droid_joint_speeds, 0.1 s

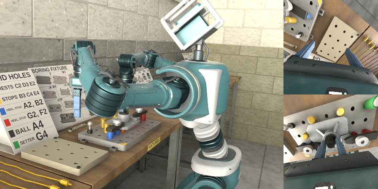R joints 102 8 -87 107 -78 91 -81, 327 47 114, 1 0 -100, -1 -100 0, 32. L joints 109 80 -85 123 107 -108 -117, 330 340 167, 0 0 -100, -30 95 0, 100. Torso joints 335. Base. Camera -266 1133 431, 42 -89 -20, -90 -44 6

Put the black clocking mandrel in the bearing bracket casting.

[0.03, 0.00, 0.04, -0.02, 0.04, 0.03, -0.01, 0.71, 0.00, 0.00, 0.00, 0.00, 0.00, 0.00, 0.00, 0.09, 0.000, 0.000, 0.000, 0.00]
